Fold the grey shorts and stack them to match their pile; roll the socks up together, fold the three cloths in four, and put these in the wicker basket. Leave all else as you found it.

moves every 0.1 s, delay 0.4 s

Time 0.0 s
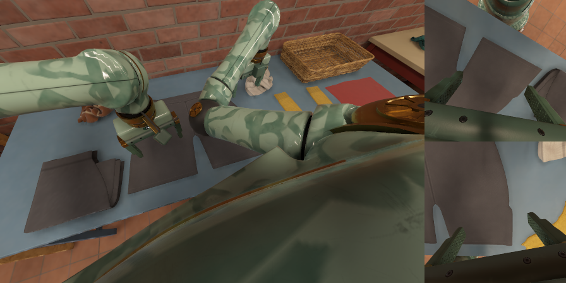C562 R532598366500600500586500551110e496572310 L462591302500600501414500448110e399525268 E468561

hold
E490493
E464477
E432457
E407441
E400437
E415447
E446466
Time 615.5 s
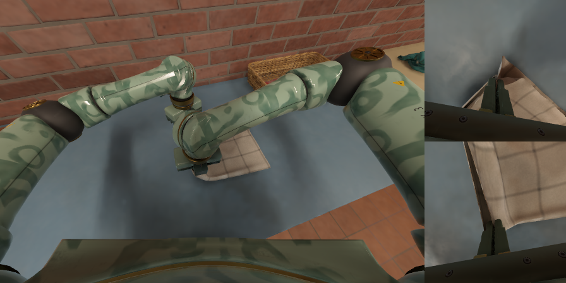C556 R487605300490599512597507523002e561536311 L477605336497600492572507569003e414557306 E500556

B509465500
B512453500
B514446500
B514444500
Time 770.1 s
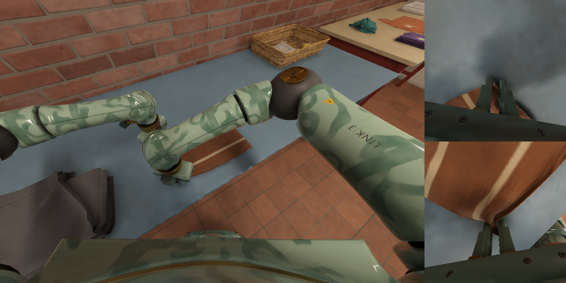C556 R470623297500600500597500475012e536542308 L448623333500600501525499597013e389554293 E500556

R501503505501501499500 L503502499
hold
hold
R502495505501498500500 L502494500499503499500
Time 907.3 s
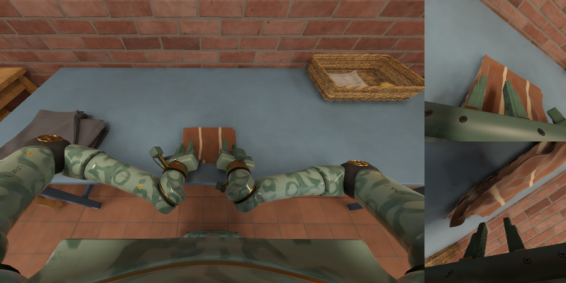C556 R516610329495541591408463512030e591586282 L476610328509540591592463508033e403571295 E500556

R501495508488507508504 L499494508488493491503
R501496508488508509500 L499496509488492491500
R500497509489508508503 L499497509488492492503
R500497509489508508500 L500497509489492492500
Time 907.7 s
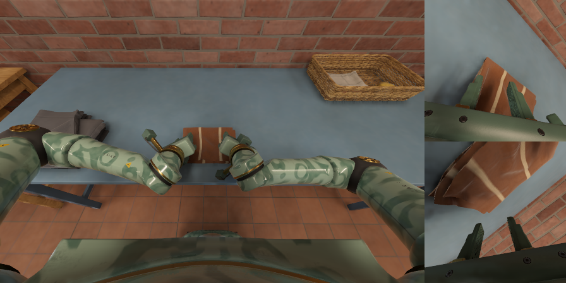C556 R518605331495556583413456524043e592584284 L474605330508556583587456521044e399565296 E500556

R500497509489508508503 L500498509489492492504
R500498509489508508500 L500498509489492492500
R500499510488508508504 L500498509488492492503
R500499510488509508500 L501498509488492491500
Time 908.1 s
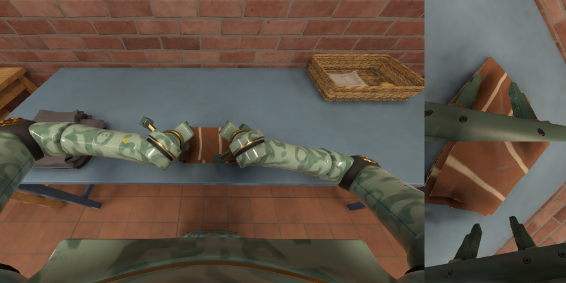C556 R518603335496569572423451542050e589585285 L474603335507569572578451539050e398561297 E500556

R500499509489508508503 L501499509489492491503
R500499508489508509500 L500500509489492492500
R500500508489509508503 L500500508489491493503
R499501507488510506500 L501500507488490494500
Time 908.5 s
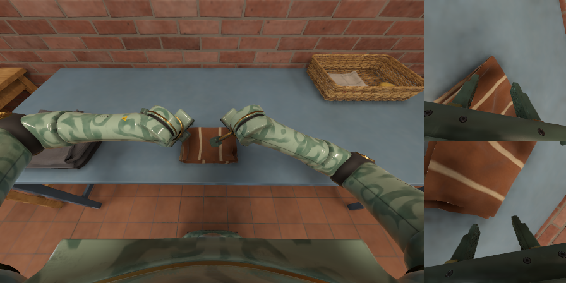C556 R518603339495580560436451560057e587584287 L474603339508580559566451557057e398558298 E500556

R499502507488511504500 L501501507487489495503
R500502507488511503500 L501502507487489496500
R500503506487511503505 L501503506488489497503
R499503506488511504500 L501503506488489497500
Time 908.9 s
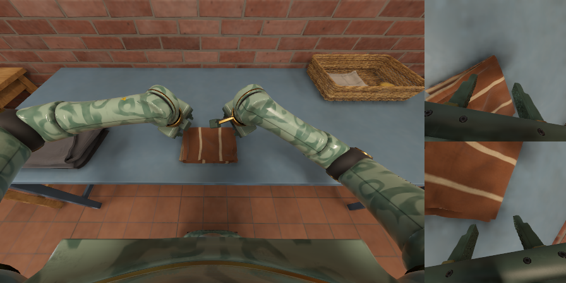C556 R518603343491589544453457577063e583581291 L475603343510589544550457575063e399555299 E500556

R498503506488511504503 L501503506487489497503
R497504506487512503500 L502504506487489497500
R498505506488512503503 L503505506488488497500
R497505505488511503500 L503505505488488497500
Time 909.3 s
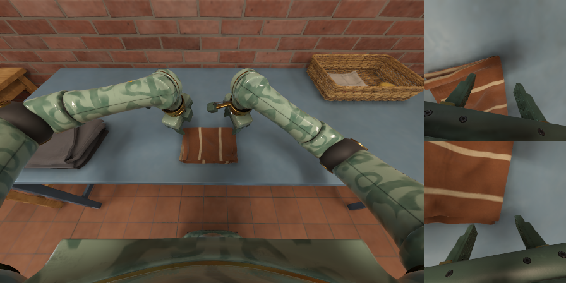C556 R518604346492595530467469589068e580578294 L475604345509595530536469588069e402554302 E500556

R497505505488511504503 L503505505488489497505
R496506505487512504500 L504506505488489496500
R497506504488511503500 L504506505488489496500
R498503502493506502500 L502504503493493498500
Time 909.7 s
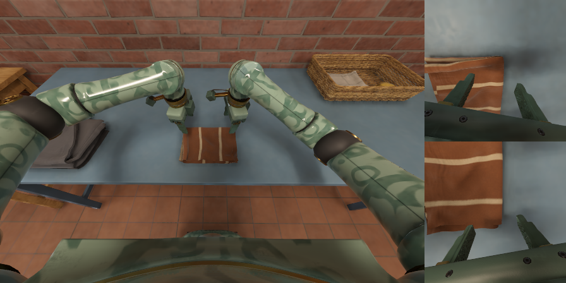C556 R517607349491599513485486598074e576575298 L476606348510599513518486597072e407553304 E500556

hold
hold
hold
R500506499501500500497 L500506499500500500497
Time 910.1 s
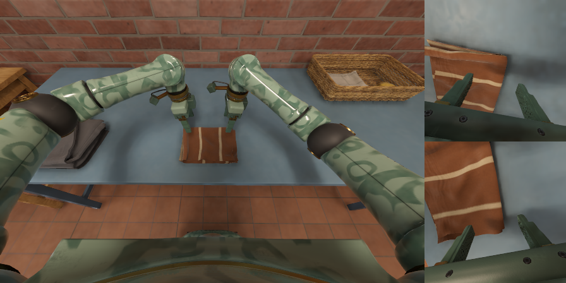C556 R515609351486599497501503600077e571571301 L478609351514599496502503600077e413553306 E500556

R499513498500500500495 L500513499500500500495
R499515497 L500515499
R500514497 L500514499
R500514498 L500514499
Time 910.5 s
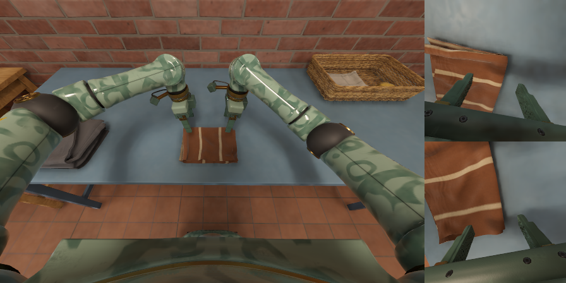C556 R515609351486599497502504600077e571571301 L478609351514599496502503600075e414553307 E500556

R500514499 L500513499
R500513500 L500513500
R500512499 L500513499
R500508499 L500508499
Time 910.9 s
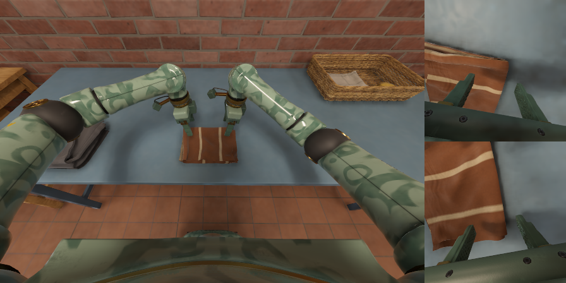C556 R515616350486599496502504600072e570575299 L478616350514599496502504600072e414557306 E500556

hold
hold
hold
hold
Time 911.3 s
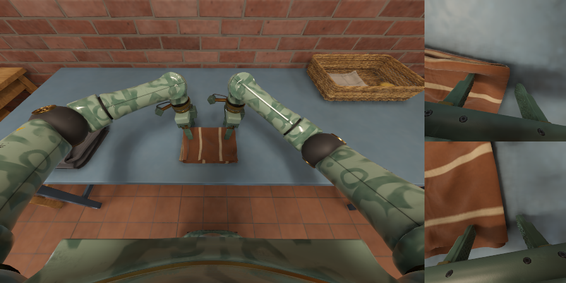C556 R515622350486599496501504600072e569577298 L478622350514599496502504600072e415560305 E500556

R500500500 L500500500
R500501500 L500501500
hold
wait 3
R500501499 L500500500
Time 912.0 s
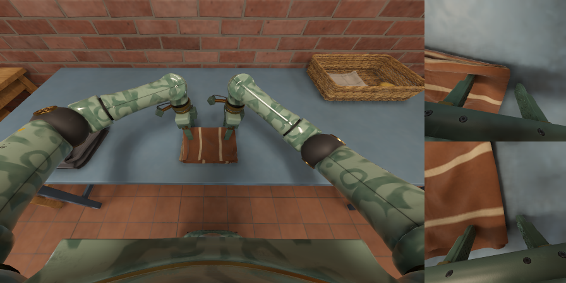C556 R515622350486599496501504600072e569578297 L478622351514599496502503600072e415561305 E500556

L500501500
R500501500 L500501499
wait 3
R500502499 L500501500
R500503499 L500502500
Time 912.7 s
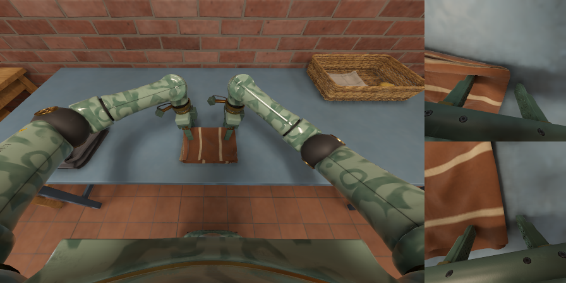C556 R515623350486599496501504600072e569578297 L478623351514599496502503600072e415561305 E500556

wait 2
R500503498501500500491 L500502498500500500492
R500503496501500500482 L500502496500500500483
R501503496 L500502496
R501503496500500500490 L500502496500500500490
R500503495 L500502495
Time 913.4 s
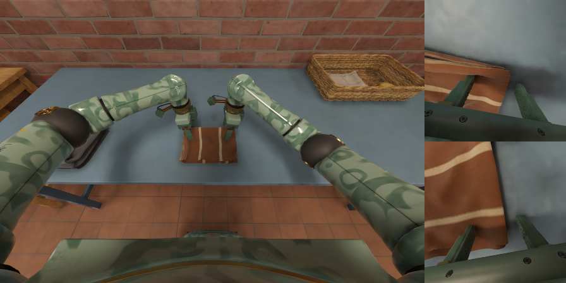C556 R515623350486599496501504600072e569578298 L478623351514599497502503600072e415561305 E500556

R500504496500500500490 L500502496500500500490
R500504495500500500490 L500502495500501500490
R501504496500500500490 L500502496500501500490
R501504495500500500490 L500502496500500500490
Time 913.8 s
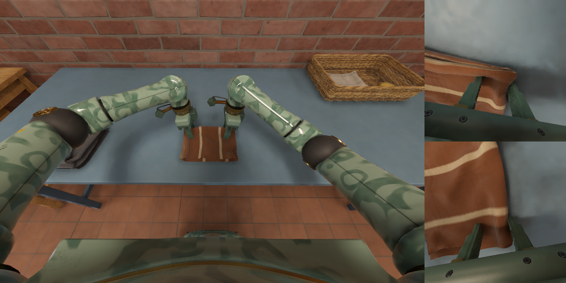C556 R515623349486599496501504600044e570579297 L478623349514599496501504600044e414561305 E500556

R501504496501500499490 L499503496500500500490
R501504495500500499490 L499503495500500501490
R501504495500500500492e500506496 L499503495500500501492
R501504495 L499503495
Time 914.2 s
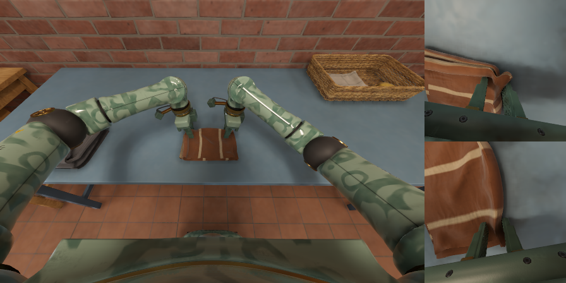C556 R515623347486599496501504600025e571579297 L478623347514599496502504600026e414561305 E500556

R501505495500500500495 L499503496500500500495
R501505495500500499495 L499503495500500500495
R501505495 L499503495
R502505496 L499503496
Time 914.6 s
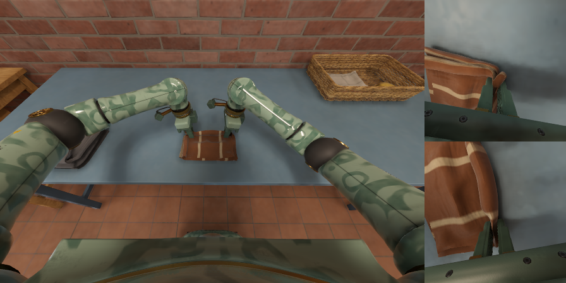C556 R514622346486599497502503600010e572580296 L478623346514599496502504600009e413561304 E500556

hold
hold
hold
R501495497 L499494498
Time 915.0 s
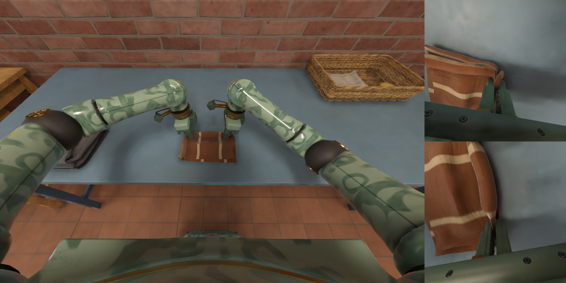C556 R514622344486599498501503600005e572581295 L478623344514599497501503600006e411561304 E500556

R501486496 L499484497
R500480497499500500490 L500478496
R500478496 L500478495
R500478495500500500500 L500479495
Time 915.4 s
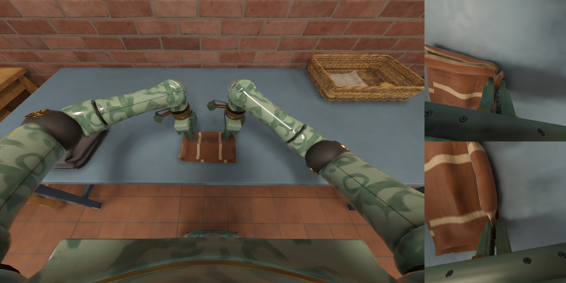C556 R514622344486599497501503600005e573581295 L478623344514599497501503600006e411561304 E500556

R500481494 L501481494
R500482494 L500481494
R500483494 L499483494
R500489496 L500490496
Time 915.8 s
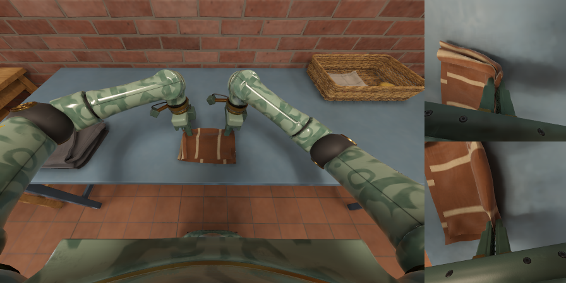C556 R514613342486599497502503600004e576576297 L478613342514599497501503600005e409556304 E500556

L500497498
hold
R500500499
R500498498 L500498499
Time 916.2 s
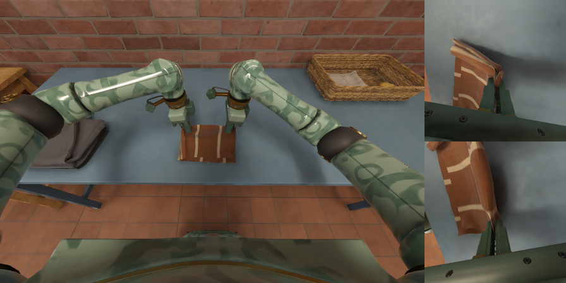C556 R514606340486599497502503600004e577572299 L477606340514599497501503600005e407552305 E500556

R501490496501500500500 L501490496501500500500
R501481494503500500500e506492503 L501481493503500500500
R502476493503500500500e507489504 L501476493503500500500
R502476494503500500500e507486505 L501476494503500501500
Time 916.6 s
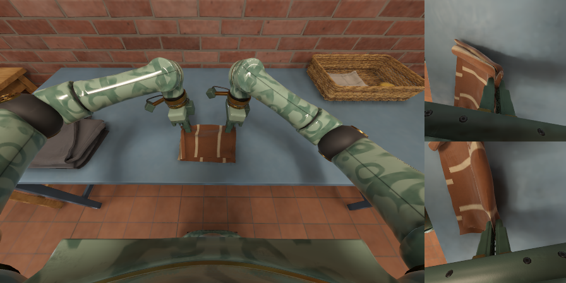C556 R514606339486599497501504600004e578572299 L477606340514599496502504600005e407552305 E500556

R501475496503500500500e506483505 L502475496503500501500
R502475498503500500500e505483505 L502475498503500500500
R502474500505500500500e505483505 L501474500505500500500
R502474501507500500500e504484505 L501474502507500500500
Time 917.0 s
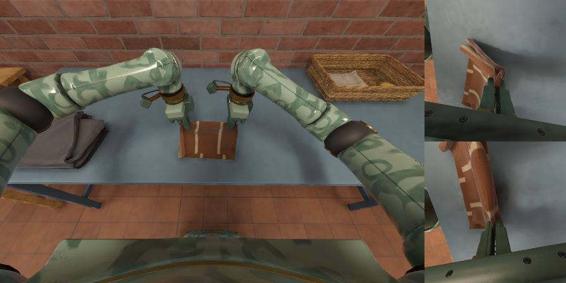C556 R515598337486599500502500600004e580569300 L478598337514599500502500600005e405548305 E500556

R502473503507500499500e504484505 L502473503507500500500
R502473503507500500500 L502473503507500500500
R502473504508500500500 L502472504508500500500
R502473504508500500500 L502472504508500500500
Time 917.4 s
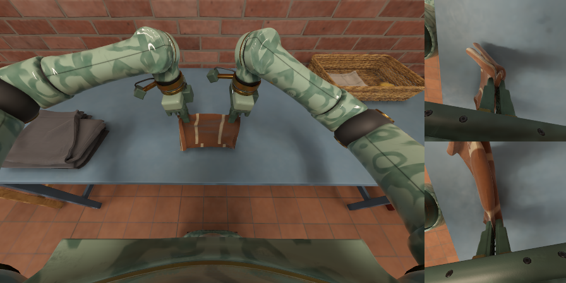C556 R515587337486599507502493600004e583561302 L479587337514599507501493600005e404541305 E500556

R502473505508500500500 L502473505508500500500
R502473507508500500500 L502474506508500500500
R502473508508500500500 L502473508508500500500
R502472509508500500500e498487502 L502472509508500500500
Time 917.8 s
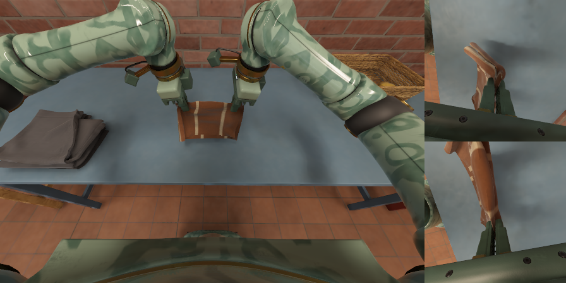C556 R516575338486597518502482598004e585554304 L480575338514597518501482598005e404534305 E500556

R502472510508500500500 L502473510508500500500
R501475510508500500500 L501475510507500500500
R500485507 L501484506505500500500
R500494502
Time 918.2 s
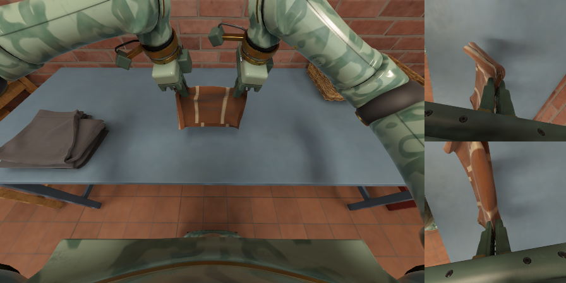C556 R517564341486595529502471596004e586546305 L480564342514595529501470596005e404527305 E500556

hold
hold
hold
hold
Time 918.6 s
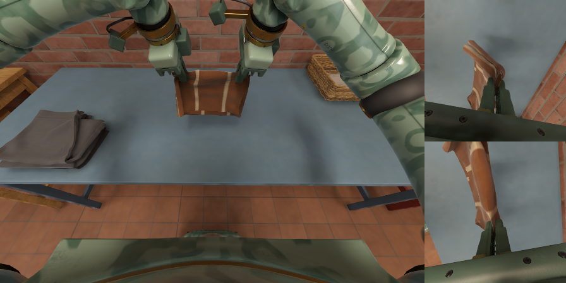C556 R518556345487592537501463593004e585542306 L481555345515592537501462593005e405523305 E500556

hold
hold
hold
hold
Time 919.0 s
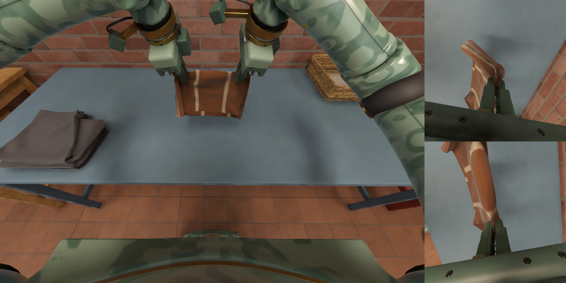C556 R518556345487592537501463593004e585542306 L481555345515592537501462593005e405523305 E500556

hold
hold
hold
hold
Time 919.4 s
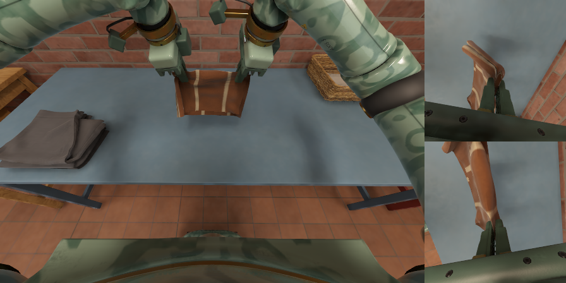C556 R518556345487592537501463593004e585542306 L481555345515592537501462593005e405523305 E500556

hold
hold
hold
hold
